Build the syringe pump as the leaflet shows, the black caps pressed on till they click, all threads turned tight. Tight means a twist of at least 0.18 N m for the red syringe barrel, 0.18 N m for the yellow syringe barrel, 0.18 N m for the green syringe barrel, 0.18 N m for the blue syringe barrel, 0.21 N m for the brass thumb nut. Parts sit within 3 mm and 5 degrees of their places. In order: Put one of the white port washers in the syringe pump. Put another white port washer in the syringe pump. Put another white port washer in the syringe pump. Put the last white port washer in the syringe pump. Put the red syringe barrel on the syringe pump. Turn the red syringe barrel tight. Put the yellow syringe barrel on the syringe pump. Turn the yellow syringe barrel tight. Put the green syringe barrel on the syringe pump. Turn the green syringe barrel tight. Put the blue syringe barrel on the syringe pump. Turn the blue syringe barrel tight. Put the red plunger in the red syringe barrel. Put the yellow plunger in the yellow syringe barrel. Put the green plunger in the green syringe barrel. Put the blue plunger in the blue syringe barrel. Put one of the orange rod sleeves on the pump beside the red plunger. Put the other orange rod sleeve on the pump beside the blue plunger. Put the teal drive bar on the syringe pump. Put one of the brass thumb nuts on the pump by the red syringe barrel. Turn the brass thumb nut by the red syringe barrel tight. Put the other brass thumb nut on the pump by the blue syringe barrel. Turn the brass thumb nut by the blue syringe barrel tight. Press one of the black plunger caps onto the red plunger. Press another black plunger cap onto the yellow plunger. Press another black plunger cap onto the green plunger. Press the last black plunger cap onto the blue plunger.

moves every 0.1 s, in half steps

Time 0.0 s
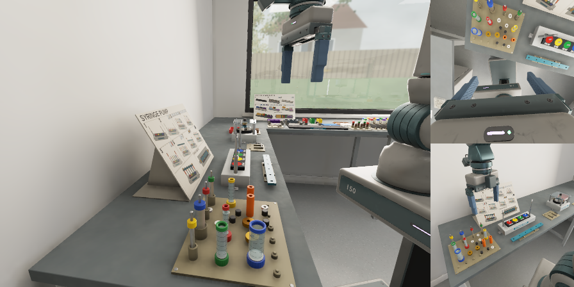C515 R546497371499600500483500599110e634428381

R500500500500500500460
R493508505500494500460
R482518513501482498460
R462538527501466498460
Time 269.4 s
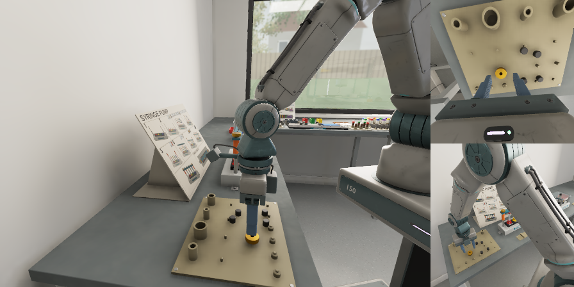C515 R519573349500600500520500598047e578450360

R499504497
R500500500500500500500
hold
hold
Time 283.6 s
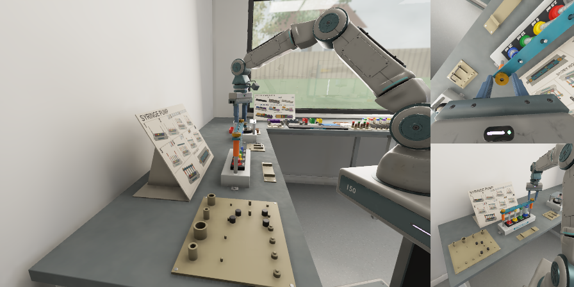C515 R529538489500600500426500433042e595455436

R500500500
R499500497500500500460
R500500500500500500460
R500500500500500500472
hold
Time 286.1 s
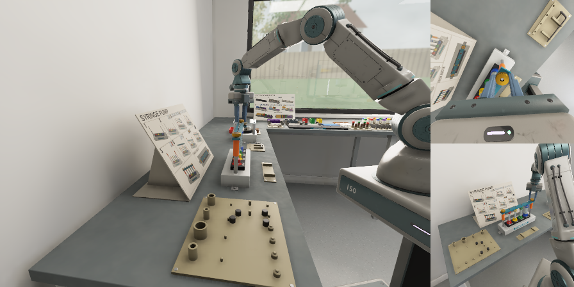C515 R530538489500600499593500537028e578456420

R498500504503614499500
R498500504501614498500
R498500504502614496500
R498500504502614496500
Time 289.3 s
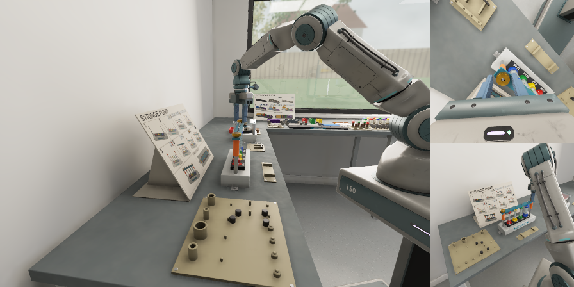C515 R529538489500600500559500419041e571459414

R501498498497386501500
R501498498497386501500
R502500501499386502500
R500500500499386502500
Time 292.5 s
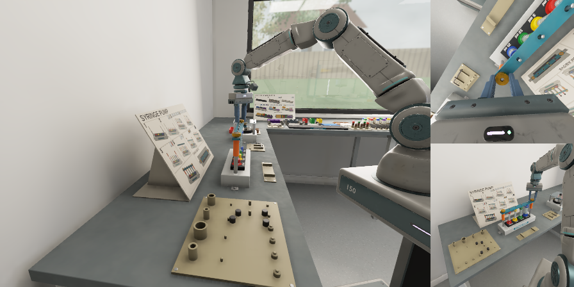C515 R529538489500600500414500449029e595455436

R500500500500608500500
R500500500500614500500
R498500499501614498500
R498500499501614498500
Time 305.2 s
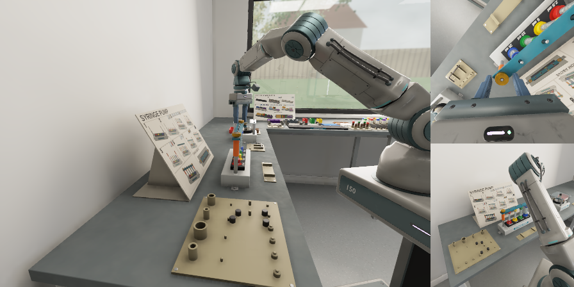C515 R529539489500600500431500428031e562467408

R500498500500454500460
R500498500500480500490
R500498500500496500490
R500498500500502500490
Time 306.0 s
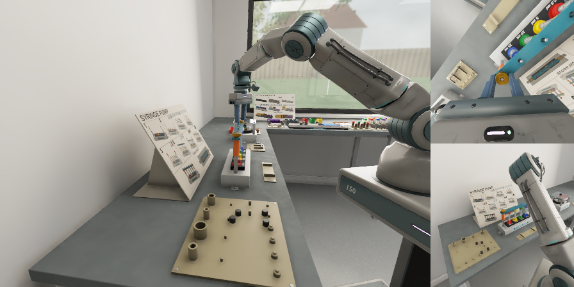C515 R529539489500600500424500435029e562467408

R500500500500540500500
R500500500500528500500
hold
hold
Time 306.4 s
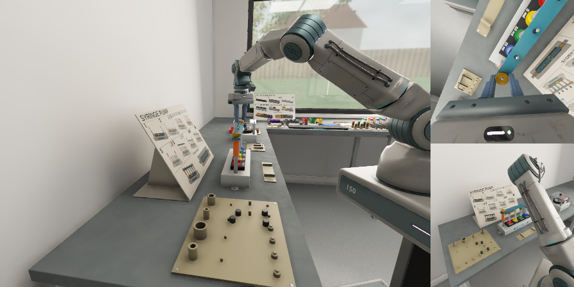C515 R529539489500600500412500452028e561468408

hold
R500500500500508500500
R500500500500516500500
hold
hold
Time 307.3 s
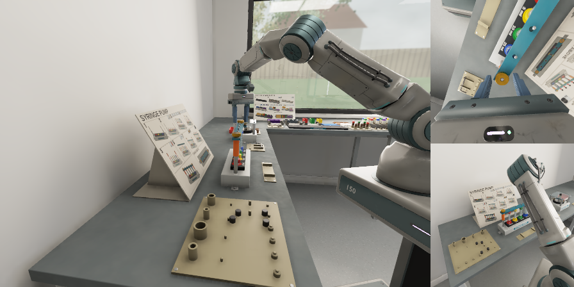C515 R529539489500600500409500459047e561468407

hold
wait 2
R498486499
R498472495500498500500
R498456478500490500500
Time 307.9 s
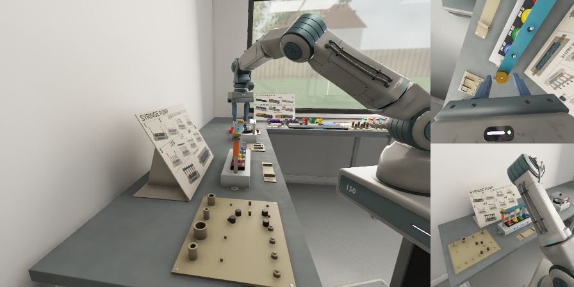C515 R529536489500600500409500459047e561467407

R494452456500480500500
R490462426500466500500
R488482405500458500487
R486496392500452500500
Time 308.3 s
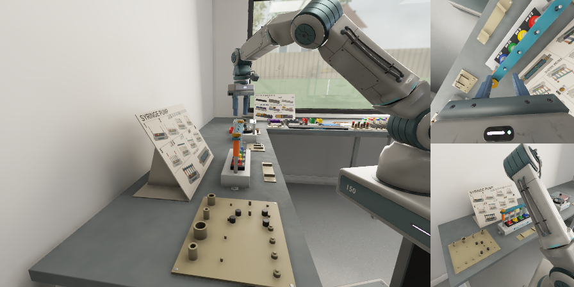C515 R527529476500600500420500440034e565459396

R486500388498450499500
R486500388498450499500e532462424
R486500388500450500500
R484500387500450500500
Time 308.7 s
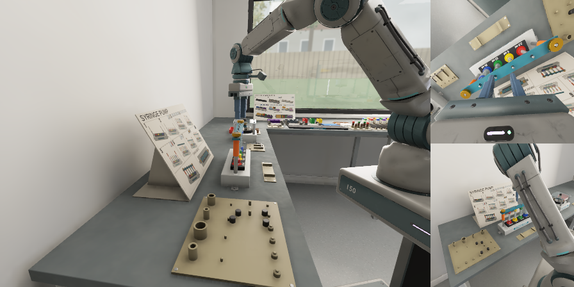C515 R524529453500600500445500416034e572451381

R486500388498450499500
R485500389498450499500
R486500388500450500500
R486498388500450500500
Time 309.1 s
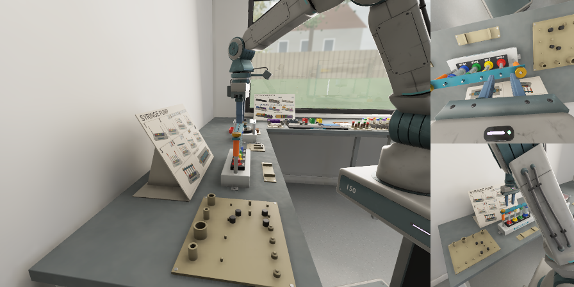C515 R521529430500600500478500402034e582444370

R486500388500450500500
R485508389498450499500
R486518392498450499500
R485534397500454500500
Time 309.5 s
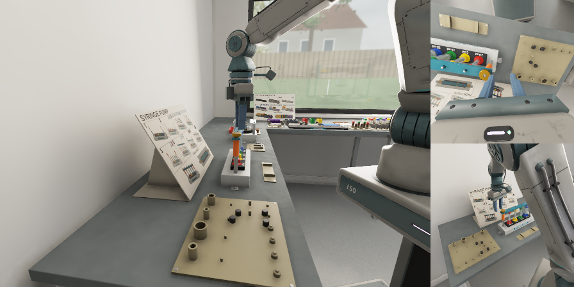C515 R519530407500600500514500401034e589441364

R487550402500456500500
R488564409500460500500
R488572416497462501500
R489576419497464501500
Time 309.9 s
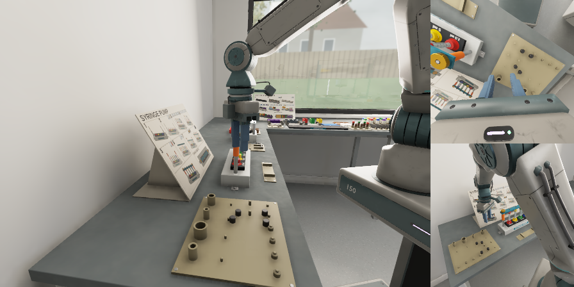C515 R516543387500600500542500409034e589443358

R491580425500466500500
R491588436500472500500
R493594453500478500500
R497590476
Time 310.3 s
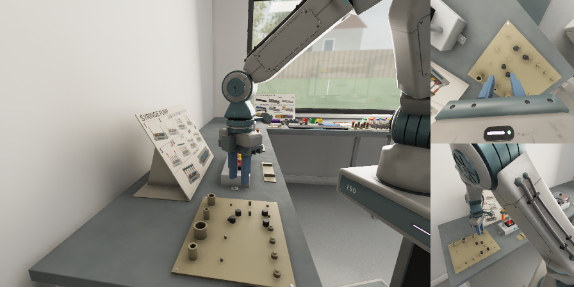C515 R514561374501600500560500420034e582450352

R500578491499496502500
R500556500
R500534500
R500514500
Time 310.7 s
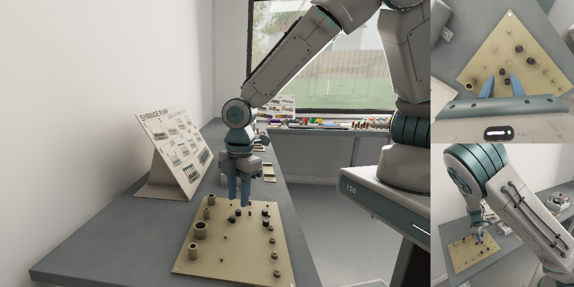C515 R514573373500600500562500421034e576455351

hold
hold
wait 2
R499510502
R501520503
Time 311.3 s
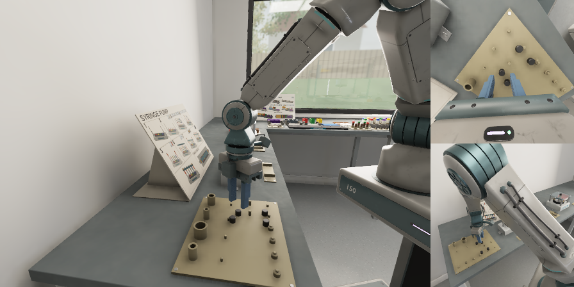C515 R514574373500600500561500421034e575455351

R501528503
R501530503
R500526500
R498520499
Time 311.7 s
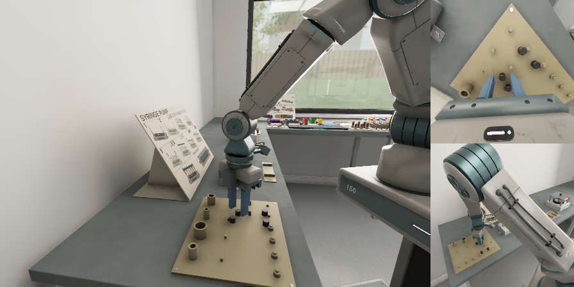C515 R514580373500600500561500421034e572458351

R500510500
hold
hold
R500500500500500500466
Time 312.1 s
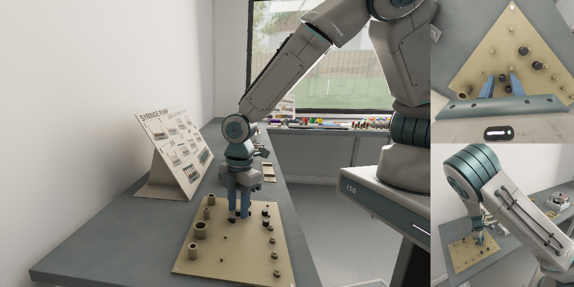C515 R514581373500600500561500421034e571459351

hold
hold
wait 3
R500488500
R499470502
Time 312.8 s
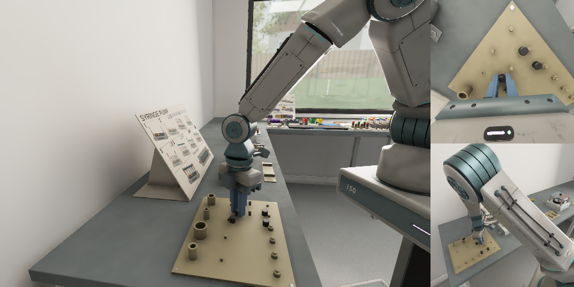C515 R514581373500600500561500421015e572459351

R502442508500492500500
R503422520500480500500
R505410537500460500500
R504408552498444499500
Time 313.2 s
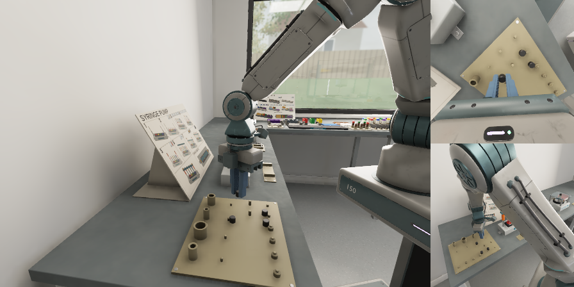C515 R515566377499600500572500431015e579451355

R506410565498430499500
R507414572500424500500
R506418574500422500500
R506418574500420500500
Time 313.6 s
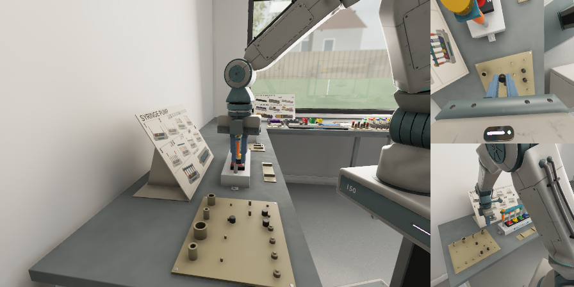C515 R516548391500600500597500476015e587442368

R506418574500418500500
R506420576500416500500
R508432582500410500500
R509446589498404499500
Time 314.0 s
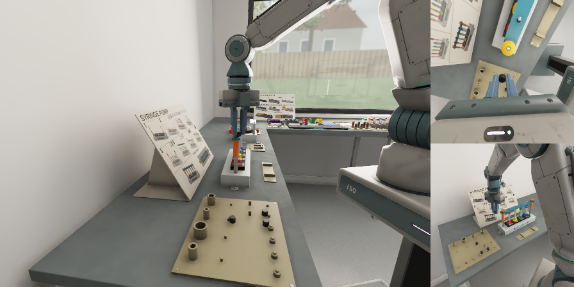C515 R517532407500600500594500535015e593438378

R510468594498398499500
R509488596500396500500
R507506588500400500500
R506514578500412500500
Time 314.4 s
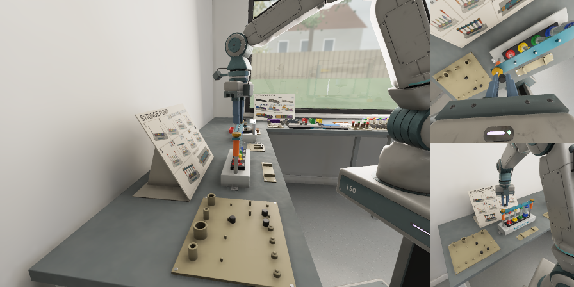C515 R519528426500600500548500588015e592438388

R504520556500436500500
R504520534500462500500
R501514514500482500500
hold
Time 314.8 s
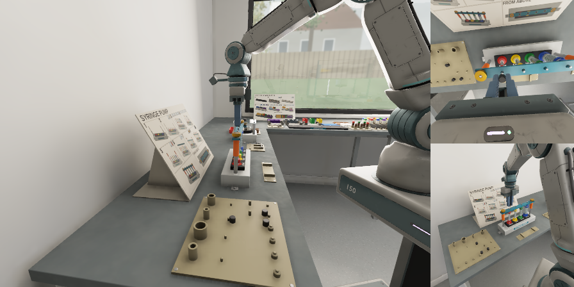C515 R520532435501600500518500598015e589440392

hold
R501498498
R501500498
R501508498
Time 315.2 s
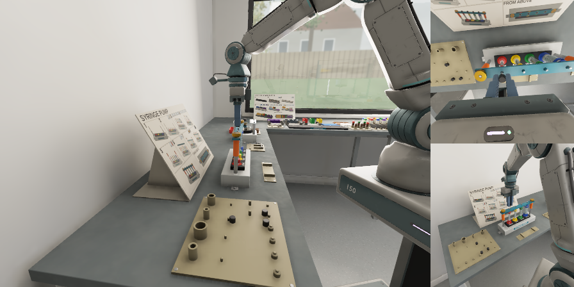C515 R520532435501600500517500598015e589440392

R501516498
R501518498
R500516500501500503500
R500514500
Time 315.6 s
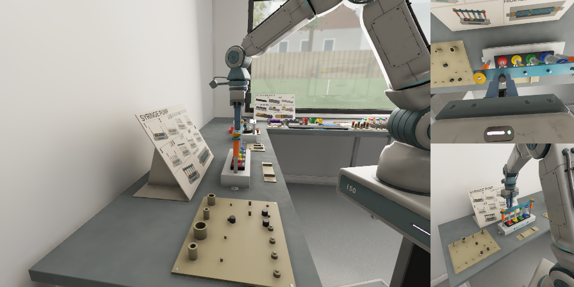C515 R520535434500600500518500598015e589440392

R500514500500500500500
R500514500
R500514500
hold
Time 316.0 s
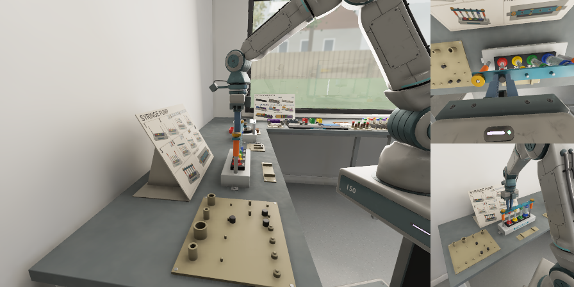C515 R520538434500600500518500598015e587441393

hold
R500504500
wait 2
R500510500
R500516500
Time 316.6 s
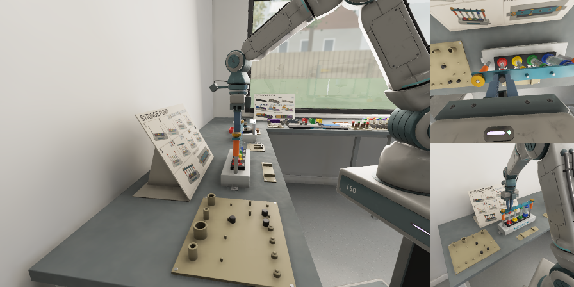C515 R520538434500600500518500598015e587441393

R500520500
R500524500
R501524498
hold
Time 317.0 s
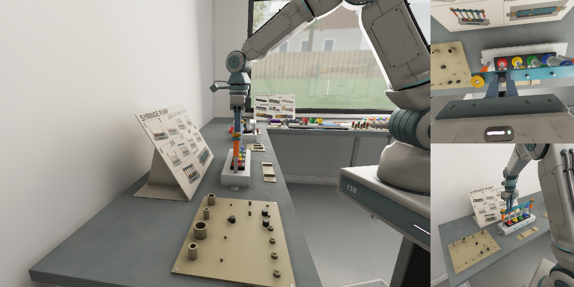C515 R520539434499600500518500598015e587441393

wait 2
R502514501
R502508501
R500500500
R501494498
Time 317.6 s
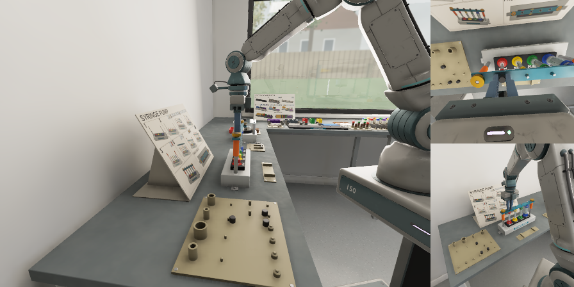C515 R520539434500600500518500598015e587441393

hold
hold
R502494501500500500519
hold
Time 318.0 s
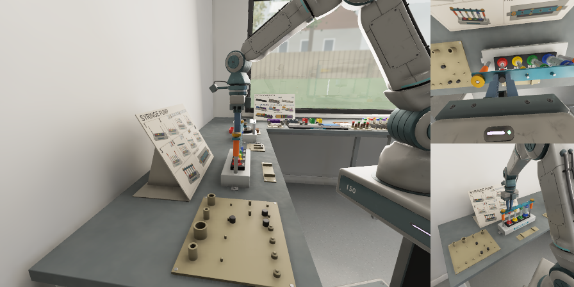C515 R520538434500600500518500598020e587441393

hold
hold
hold
hold
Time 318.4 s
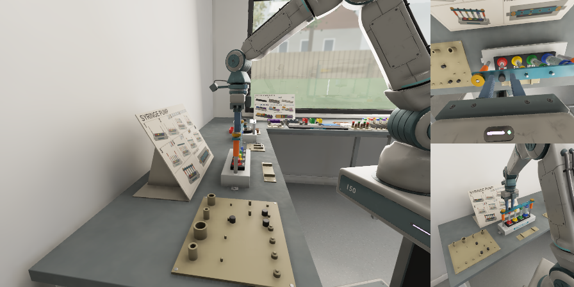C515 R520538434500600500518500598034e588441393

R501488498
R501474494500502500500
R503462477500506500500
R509462455500512500500
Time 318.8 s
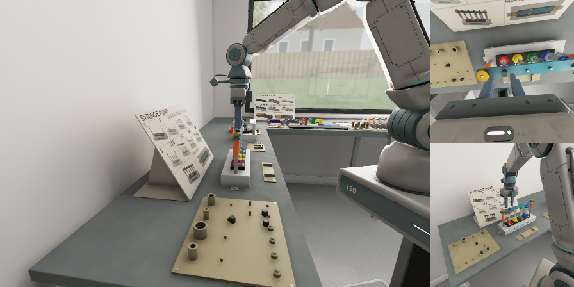C515 R520532431500600500520500598034e590439391

R513474425500520500500
R518490403500524500500
R520504392500528500500
R521512391500530500500
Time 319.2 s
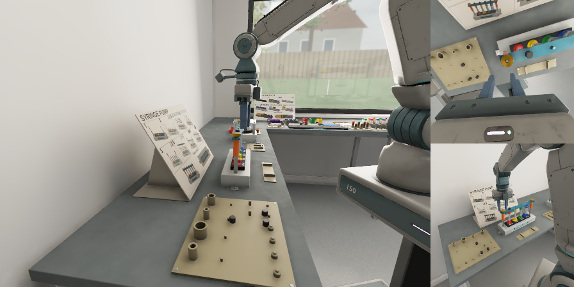C515 R524531412499600500538500593034e598435385

R520526392500528500500
R517542398500526500500
R517560405501526498500
R515570413500524500500
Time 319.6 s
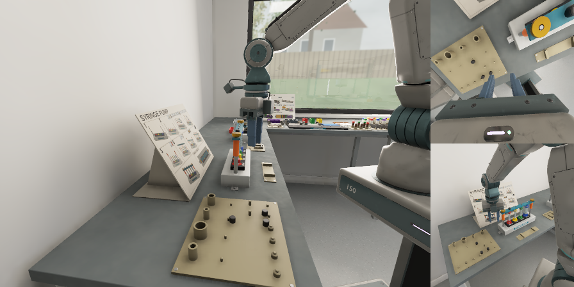C515 R528540391500600501554499584034e601434379

R515576417500522500500
R515580422498520499500e469518461
R511588433498518499500
R509594450500514500500
